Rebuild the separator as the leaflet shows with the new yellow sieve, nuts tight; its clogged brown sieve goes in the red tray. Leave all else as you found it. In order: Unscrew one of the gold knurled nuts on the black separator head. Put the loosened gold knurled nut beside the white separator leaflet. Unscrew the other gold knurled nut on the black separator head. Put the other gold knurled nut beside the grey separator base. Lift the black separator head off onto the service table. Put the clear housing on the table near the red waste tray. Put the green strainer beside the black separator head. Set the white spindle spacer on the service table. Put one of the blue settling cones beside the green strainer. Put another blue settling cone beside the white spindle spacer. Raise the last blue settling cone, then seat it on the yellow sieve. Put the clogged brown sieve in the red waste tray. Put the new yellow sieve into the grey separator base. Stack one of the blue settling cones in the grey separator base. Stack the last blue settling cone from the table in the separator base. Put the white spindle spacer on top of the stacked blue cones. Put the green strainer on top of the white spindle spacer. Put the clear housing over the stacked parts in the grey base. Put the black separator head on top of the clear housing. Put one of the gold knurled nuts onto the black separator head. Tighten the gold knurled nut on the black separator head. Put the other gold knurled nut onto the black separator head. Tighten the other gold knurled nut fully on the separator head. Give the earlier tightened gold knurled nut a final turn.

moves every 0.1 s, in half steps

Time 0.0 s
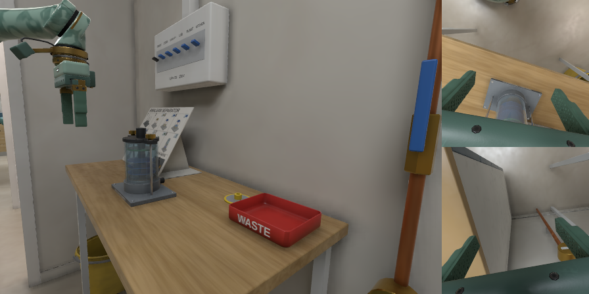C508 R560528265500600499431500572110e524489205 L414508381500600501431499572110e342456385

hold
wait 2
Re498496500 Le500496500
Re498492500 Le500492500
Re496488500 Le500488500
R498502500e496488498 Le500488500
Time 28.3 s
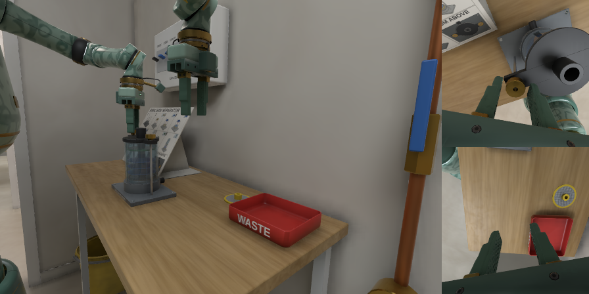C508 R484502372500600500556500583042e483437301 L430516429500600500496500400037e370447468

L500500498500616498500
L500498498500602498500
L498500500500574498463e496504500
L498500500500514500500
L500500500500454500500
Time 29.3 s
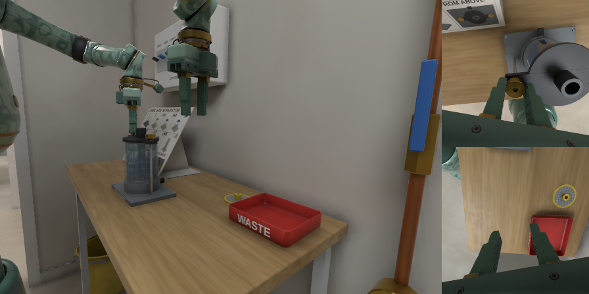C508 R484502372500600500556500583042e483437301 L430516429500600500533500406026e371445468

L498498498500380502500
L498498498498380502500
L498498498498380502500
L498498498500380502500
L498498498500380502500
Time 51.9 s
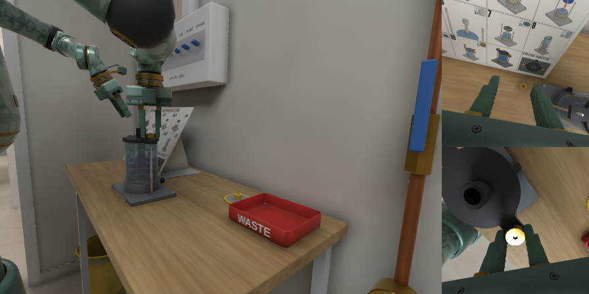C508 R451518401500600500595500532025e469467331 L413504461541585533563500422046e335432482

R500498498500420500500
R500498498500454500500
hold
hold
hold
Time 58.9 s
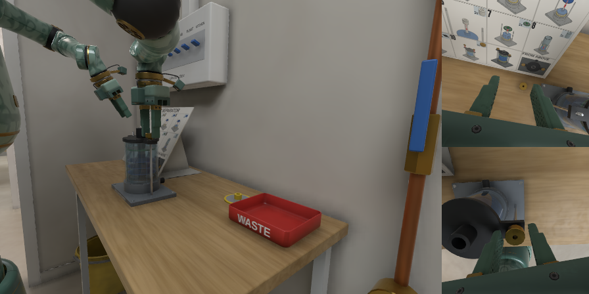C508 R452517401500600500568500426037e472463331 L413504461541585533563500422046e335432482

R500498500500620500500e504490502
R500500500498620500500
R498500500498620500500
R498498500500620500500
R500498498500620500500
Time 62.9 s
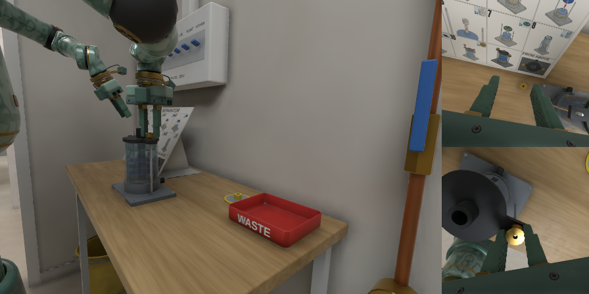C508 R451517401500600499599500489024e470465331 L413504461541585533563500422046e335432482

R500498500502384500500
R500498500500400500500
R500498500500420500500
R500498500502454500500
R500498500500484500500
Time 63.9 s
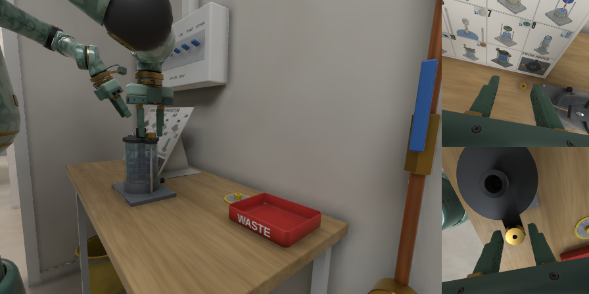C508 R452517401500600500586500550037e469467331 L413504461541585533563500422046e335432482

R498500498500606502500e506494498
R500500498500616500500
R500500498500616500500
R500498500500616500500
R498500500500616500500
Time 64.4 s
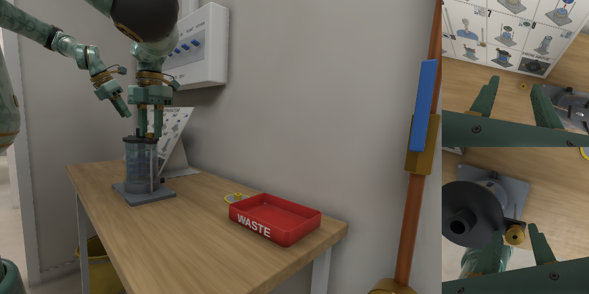C508 R452517401500600500587500451037e471464331 L413504461541585533563500422046e335432482

R500500500500616500500e504490502
R500500498500616500500
R500498498500618500500
R498498500500618502500
R498498500500616502500
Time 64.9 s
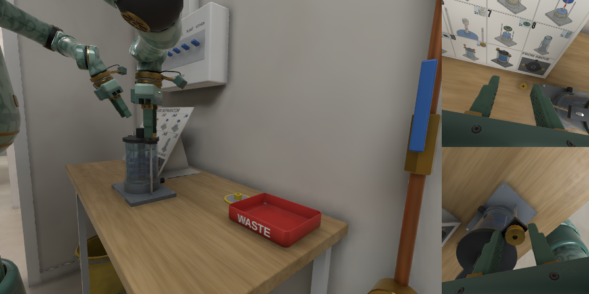C508 R452517401500600500496500400037e473460332 L413504461541585533563500422046e335432482

R500498498498616500500
R500500498498616500500e504490504
R500500500500616500500
R498500500500616502500
R498498500500612502500
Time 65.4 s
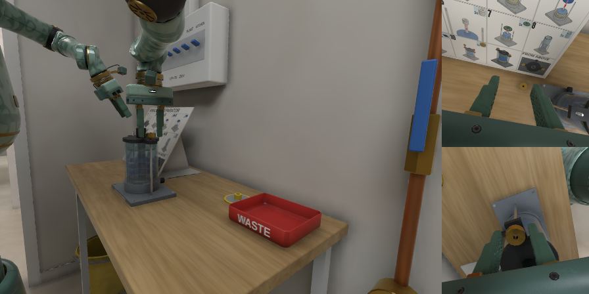C508 R452517401500600500410500457037e474456332 L413504461541585533563500422046e335432482

R500498500500592500500
R500498498500564500463
R498498500500512500500
R500500498500462500500
R500500498500420500500e494516496
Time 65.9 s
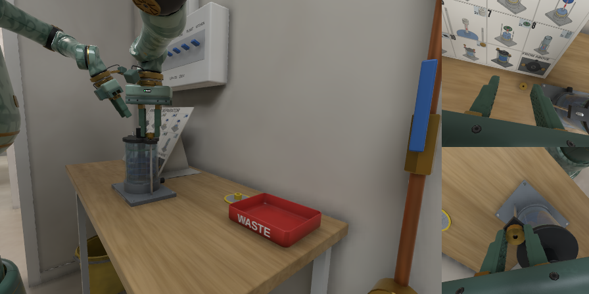C508 R452517401500600500401500490025e475455333 L413504461541585533563500422046e335432482

R500500500500394500500
R500500500500384500500
R500500500500384500500
R500500500500384500500
R498500500502384500500
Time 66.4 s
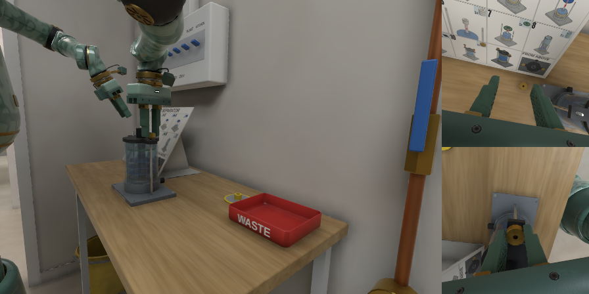C508 R452517401499600499459499409024e473458332 L413504461541585533563500422046e335432482

R498500500502384500500e492520497
R498500500502382500500
R498500498502382500500
R500498498502384500500
R500498498502384500500
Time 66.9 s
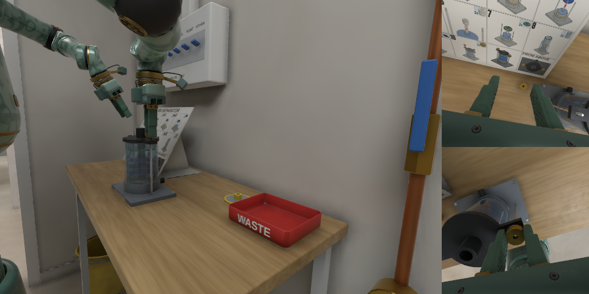C508 R452517401500600499562500421024e472462332 L413504461541585533563500422046e335432482

R500498498502384500500e492520497
R500498498502384500500
R500498498502382500500
R500498498502382500500
R500498498502388500500
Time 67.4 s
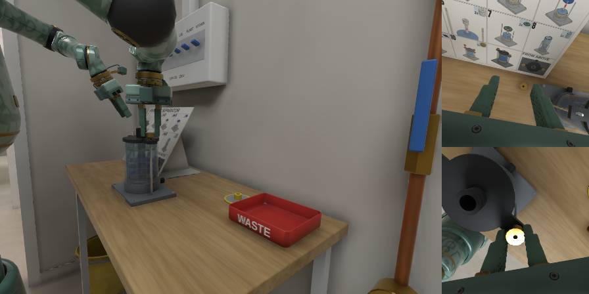C508 R451517401500600500598500518024e470466331 L413504461541585533563500422046e335432482

R500498498500408500500
R500498498500432500500
R500494498500464500500
R500490498500488500500
hold
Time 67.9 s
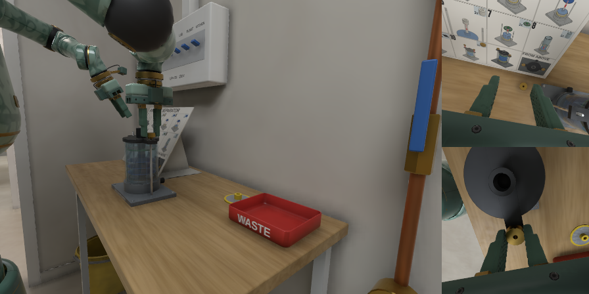C508 R451517401500600500576500565024e469468331 L413504461541585533563500422046e335432482

hold
R498498498500500500500
hold
hold
hold
hold
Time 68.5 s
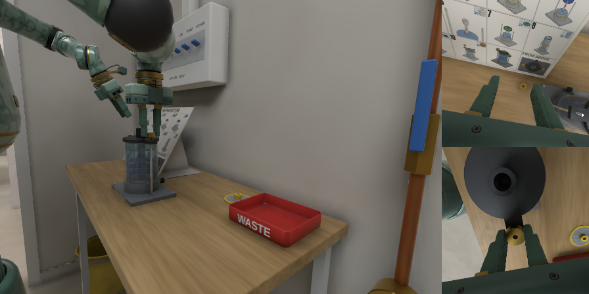C508 R451517401500600500576500566024e469468331 L413504461541585533563500422046e335432482

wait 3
R500498498500504500513
R500494498500522500500
R500492500500546500500
R500496500500574500500
R500500500500594500500
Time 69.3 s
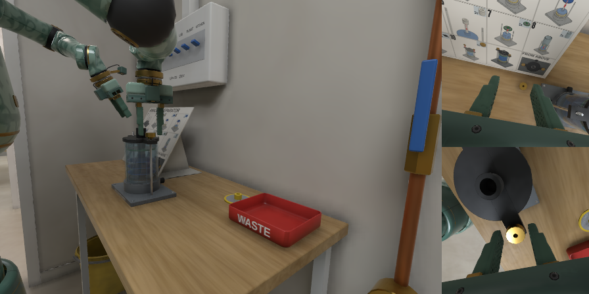C508 R451516401500600500593500538037e470466331 L413504460541585533563500422046e335432482

R500500500500604500500
R500500498500606500500
R500502498500604502500e504494500
R500502500500600502500
R500502500500584500500
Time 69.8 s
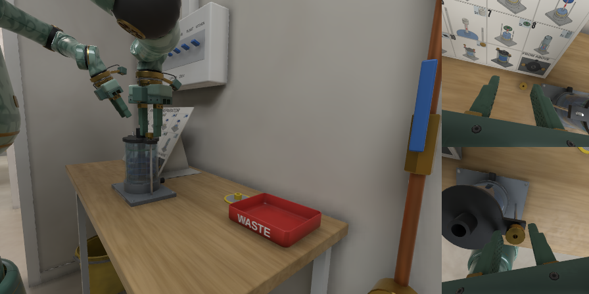C508 R452516401499600500584501446037e472463331 L413504461541585533563500422046e335432482

R500500500500556500463
R498500498500510500500
R498500498500466500500
R498500500500428500500
R500498500500406500500
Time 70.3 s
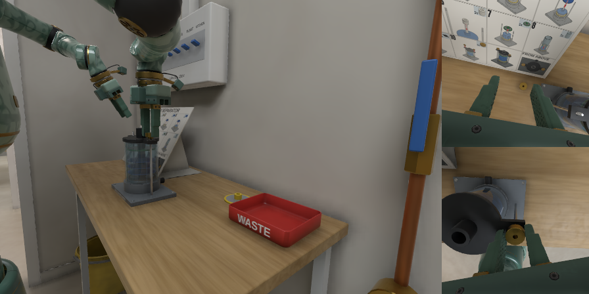C508 R451517401500600500581500441027e472463332 L413504461541585533563500422046e335432482

R500498500500398500500
R500498500502396500500e490518499
R500498500502394500500
R500500500502398498500
R500500500500418498500
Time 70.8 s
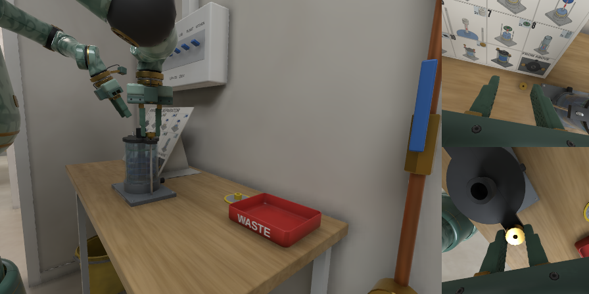C508 R452517401500600500591500541025e470466331 L413504460541585533563500422046e335432482

R498498500500440500500
R500494500500468500500
R500490500500490500500
hold
hold
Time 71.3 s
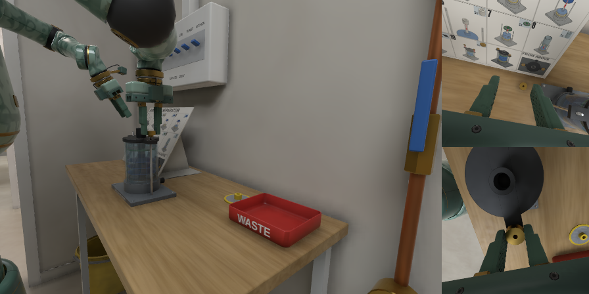C508 R452515401500600500576500565025e470466331 L413504461541585533563500422046e335432482

hold
R498484498 L501498492
R502468498500504500500 L505500484
R520462497500528500500 L512500469
R538464495500558500500 L517500455
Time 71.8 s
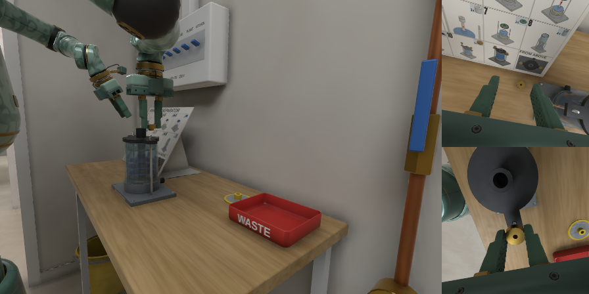C508 R453510401500600500581500558025e472462331 L414504457541585533563500422046e339432481

R548490495500586500500 L526498438
R550520495500604500500e505498486 L531498426
R546542495500610500500e497514484 L533500420
R538554495500612500500 L532500416
R530564496500612500500 L532500416
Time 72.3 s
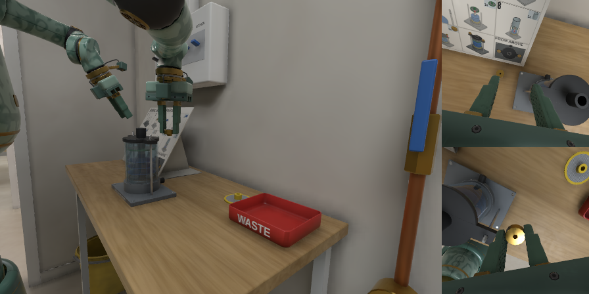C508 R465516400499600499595500469025e473461328 L422504438541585533563500422046e360434475

R524568496500612500500 L536498415
R522572497500612498500 L543498419
R522572499500612498500 L551500426500500500500
R522574499502612498500 L563504450
R522574497502612498500 L568508471
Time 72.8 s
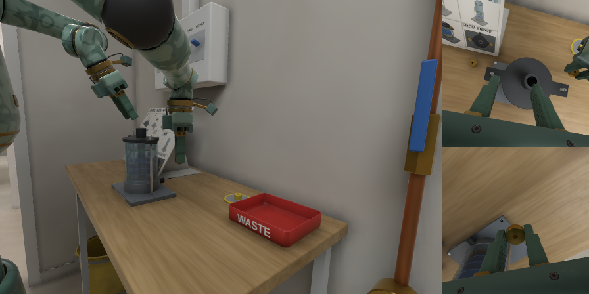C508 R472535399499600499520499402025e469468328 L436505418541585534563500423046e382436461

R520578497500608500500 L547528489
R518580499500598500500 L522546499
R512576499500566498500 L504544502
R504564500502534498500 L498532502
R500544500 L498522500
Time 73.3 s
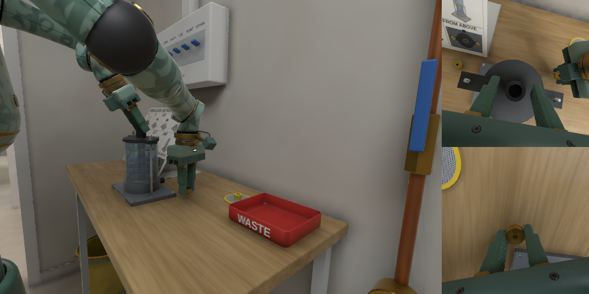C508 R476556398500600499450499414025e462476332 L442514417541585533563500422046e385443457

R498528500 L500516500
R498512500500500500500
hold
hold
hold
L498500500
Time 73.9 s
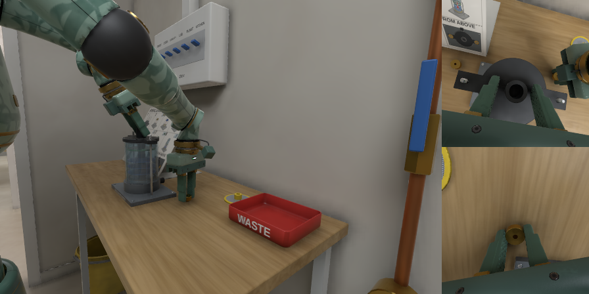C508 R476559398500600500448500414025e461477333 L442516417541585533563500422046e385444457

R500500500500500500516 L498500500500500500460
L498500500500500500460
L500498500500500500460
hold
hold
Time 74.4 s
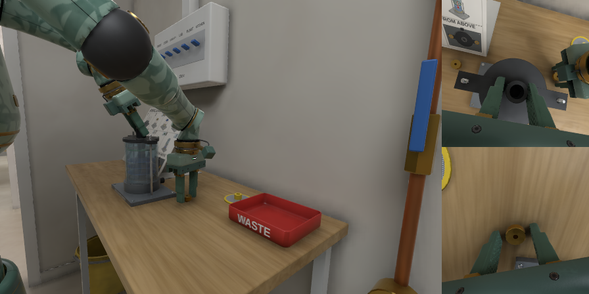C508 R476559398500600500448499414041e461477333 L442516417541585533563500422027e385444457

L498500498500500500469
hold
hold
R498494500 L500492500
R498486500 L500480500
R500470500 L496456502
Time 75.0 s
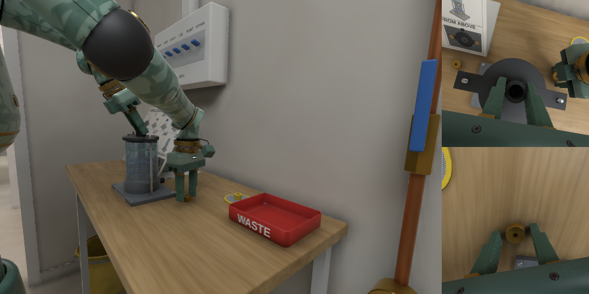C508 R476559398499600500448499414041e461477333 L442515417541585533563500422027e385443457

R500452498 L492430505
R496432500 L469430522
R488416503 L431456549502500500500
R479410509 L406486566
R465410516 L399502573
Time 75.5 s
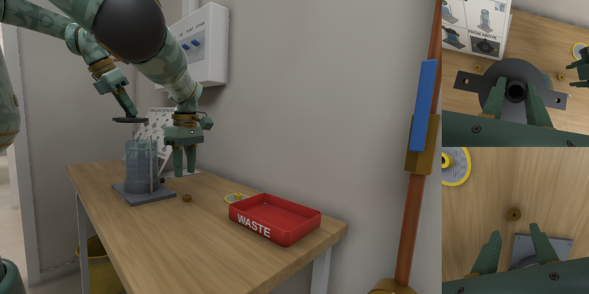C508 R474540399500600500448500414041e467471328 L430502426542585533563500422027e374433468

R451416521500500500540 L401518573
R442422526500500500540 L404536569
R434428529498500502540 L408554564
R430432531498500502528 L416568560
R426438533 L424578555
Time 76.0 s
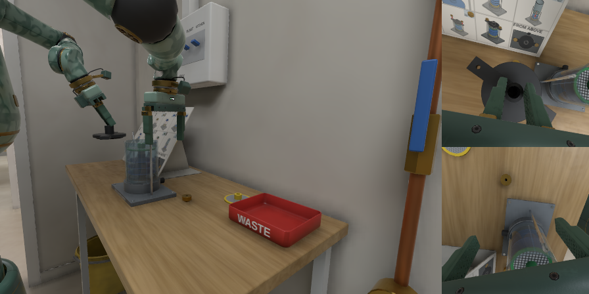C508 R461521405500600500448500414109e470463335 L407511442541585533563500422025e343439480

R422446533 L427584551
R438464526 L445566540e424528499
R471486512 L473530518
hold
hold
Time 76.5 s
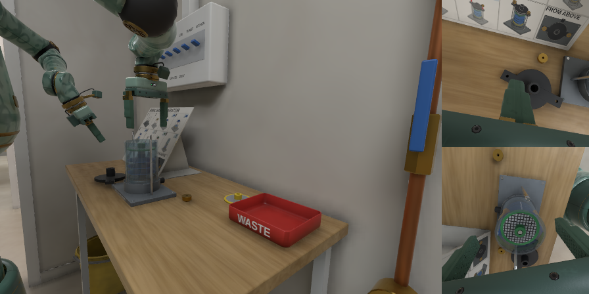C508 R447511412500600500448500414109e469459343 L394527452541585533563500422000e329445480

R500500498500500500500
L498500500500500500540
L498500500500500500540
L500500500500500500536
hold
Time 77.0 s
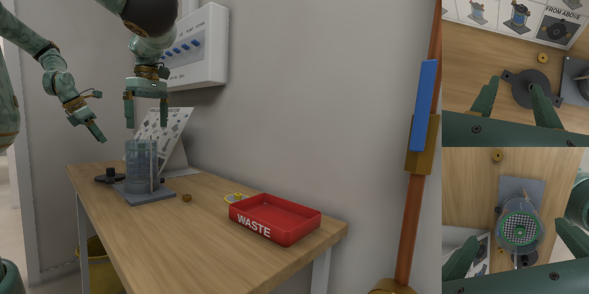C508 R447512412500600500448500414109e469459343 L394527452541585534563500422045e329445480

R496498502 L502502498500502500500
R482494507 L508510493500506500500
R475506510 L517522485500512500500
R473544512 L532540476500522500500
R477572510 L544554469500528500500
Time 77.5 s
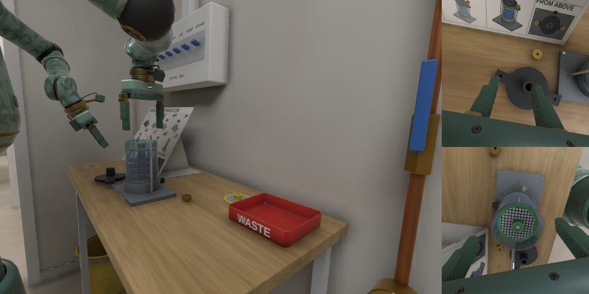C508 R443513413500600500448500414109e466461345 L397530450543585531557501418045e333448479

R488576505 L546562467500530500500e545538485
R498562500 L538556471498524498500e527542484
R498542498 L521542481498514498500e513532487
R498524500 L505526492
R500510500 L502510498500502500500
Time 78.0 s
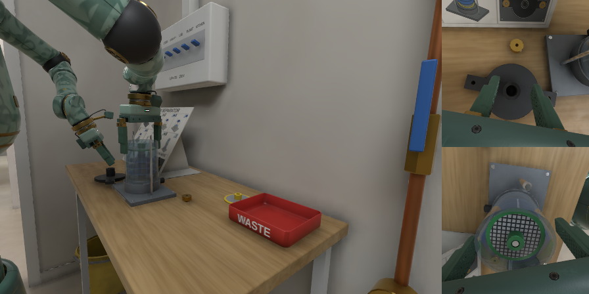C508 R441529414500600500448500414109e461469345 L406545443548585521540500408045e341456476

L500502500
hold
hold
L500510498
L500522498
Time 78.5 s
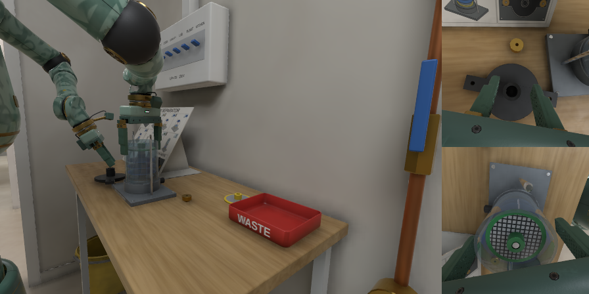C508 R441530414500600500448500414109e461469345 L406546443548585521540500408045e341457476

L500532498
L500534498500500498500
L498530498
L498520500
L500508500
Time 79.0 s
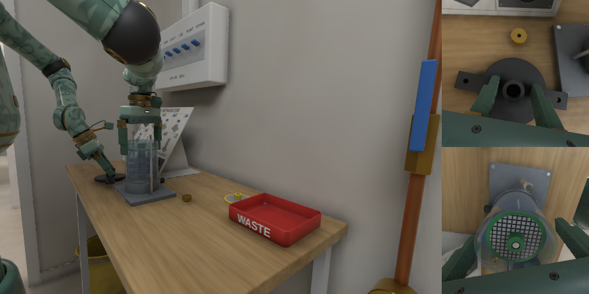C508 R441530414500600500448500414109e461469345 L406554443549585521540500408045e342462473

R500500498500500500479 L500502500500500500460
L500500500500500500460
L500500500500500500460
L500500500500500502490
R498496500 L498502500502500502490
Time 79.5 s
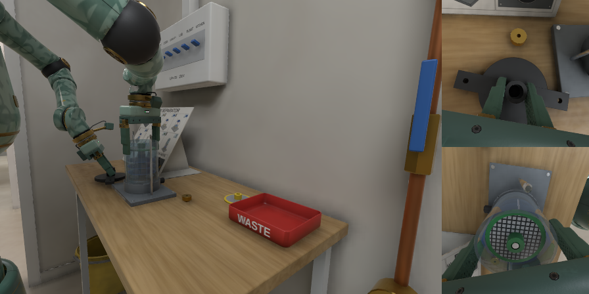C508 R441530414500600500448500414094e461469345 L406554443549585520540499408027e342461473

R500484500500500500493 L498496500502500502490
R500468500500500500504 L498490500
R500438500 L500476502
R498408500 L496462502502498500500
R500386500 L481458513500494500500
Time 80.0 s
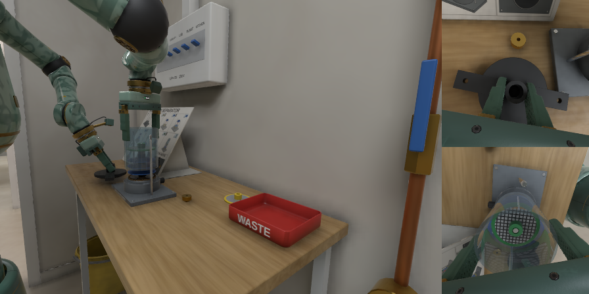C508 R441520414500600500448500414094e465462346 L406551443548585521540500408027e341459475

R500376498 L464462525500490498500
R504372494 L448478538500486498500
R511378483e528418496 L439492544500482500500
R533410452 L433498549500480500500
R557448418 L433500547500480500500
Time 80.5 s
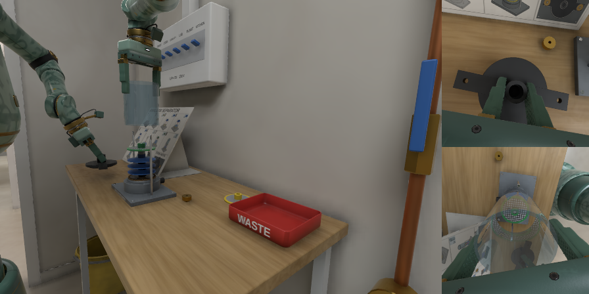C508 R444487410500600500448500414094e474442344 L392544454545585527553499415027e325453477

R569478399 L439508542502482500500
R573492393 L446516538502484502500
R573498393e526506380 L462528527500490502500
R573498395e514508381 L479534515500494500500e502510498
R573500393 L492530507
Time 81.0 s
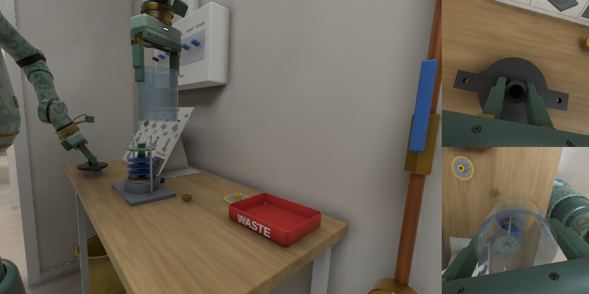C508 R461485385500600501448500414094e482441313 L380549462542585533562500421027e317453477

R573506393 L498522500
R569526399 L498516498
R564550407 L500510500
R551580428 L500506500
R537604449
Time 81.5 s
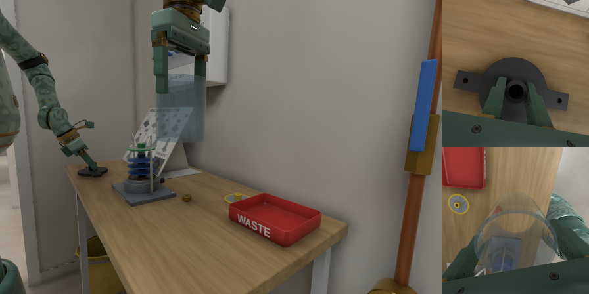C508 R480495357499600500448500414094e478446285 L380554462541585533562500422027e319455476

R520618469
R511622483
R504622494
R500616498
R498594500
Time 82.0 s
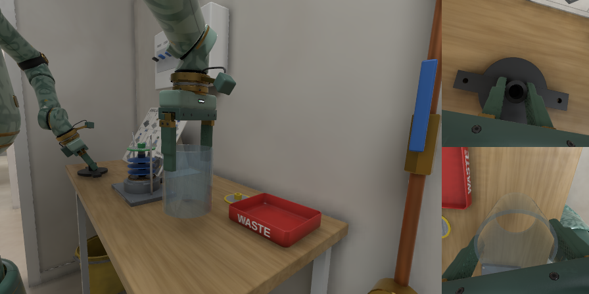C508 R484525353499600499448499414094e472460283 L380555462541585533562500422027e319455476

R498570500
R498546500
R498528502
hold
R498502500
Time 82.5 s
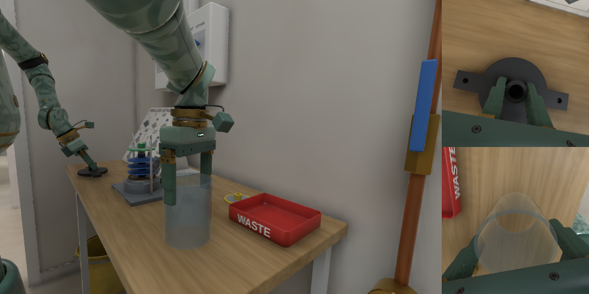C508 R484540353500600500448500414094e470465285 L380555463541585533562500422027e319455476

hold
hold
hold
hold
R500500500500502500515 L500498500500500500519
hold
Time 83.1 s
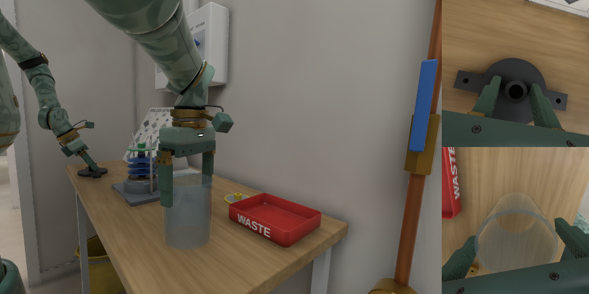C508 R483540353500600500448500415109e470465285 L380554463541585533562500422042e319455476

hold
hold
R500492500 L498494498
R500478500 L498482498
R500452500500498500500 L502458498
R498424500500496498500 L506432496e464472502
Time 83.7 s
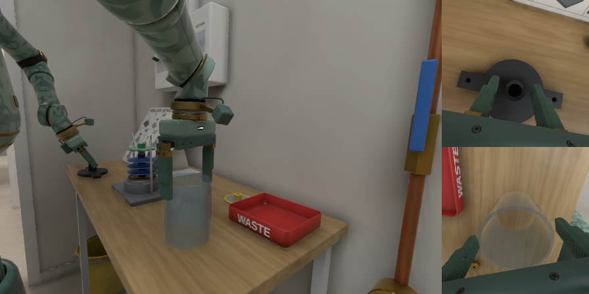C508 R483537353500600500448500415109e471463284 L380552462541585533563500422046e317453477

R497414514495476488500 L521418485
R491424541490440475500 L548422465
R488442561489414463460 L571430449500500500492
R489456569495402454460 L582436442
R487462569503402452460 L586438438
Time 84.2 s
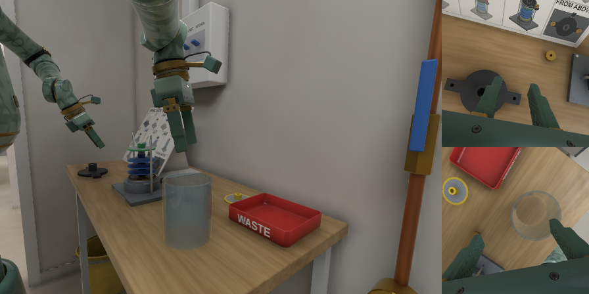C508 R482517364526597502503501400079e474460291 L394530453541585533563500422038e323451478

R484464567511406455460 L584440436e608506499
R486470557514420465468 L584440436
R491480541512444477500 L586442436
R495488522509470487500 L588448436
R499496508504488496500 L590454434
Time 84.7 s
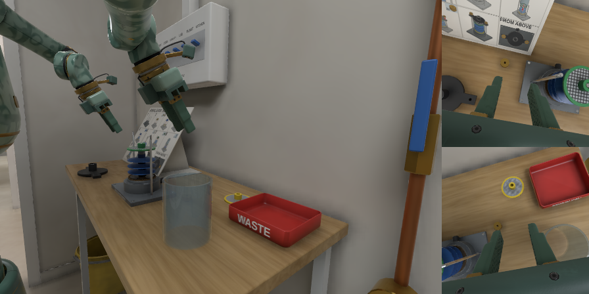C508 R479510377542586531560500420037e473462290 L414516437541585533563500422038e353451475

R498498502 L592464432
L594476432
R500500500502500500500 L586502436
L569534447500502500500
L544556465
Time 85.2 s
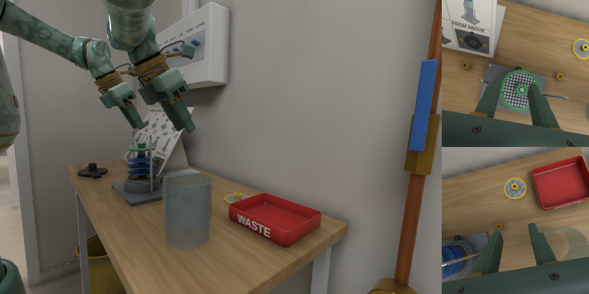C508 R479510378542585533562500422037e473462289 L438511419541585533563500422038e379453460

L517558485
L502550498
L498534502
L498518502
L498508500
